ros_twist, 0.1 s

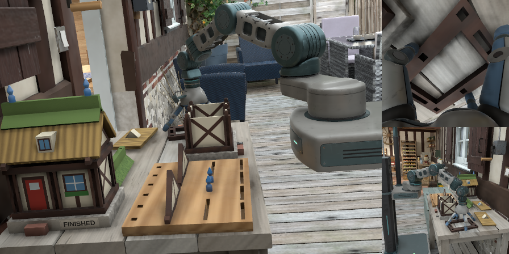R 462 -530 20, 0 0 -100, 14 -99 0, 144, tips 0 -81 159, 119 0 143, 0 82 159, -118 0 143. Base. Camera 315 1115 460, 10 -96 -25, -99 -8 -10

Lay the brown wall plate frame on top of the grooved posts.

twist: {linear: {x: -0.008, y: 0.001, z: 0.034}, angular: {x: 0.00, y: 0.00, z: 0.00}}
gripper: {position: 0.129}
thumb: {thumb_x: 0.000, thumb_y: 0.001, thumb_z: 0.010}
index: {index_x: -0.021, index_y: 0.000, index_z: 0.018}
middle: {middle_x: 0.000, middle_y: 0.000, middle_z: 0.000}
ring: {ring_x: 0.021, ring_y: 0.000, ring_z: 0.018}
cmd_vel: {linear: {x: 0.000, y: 0.000}, angular: {z: 0.00}}
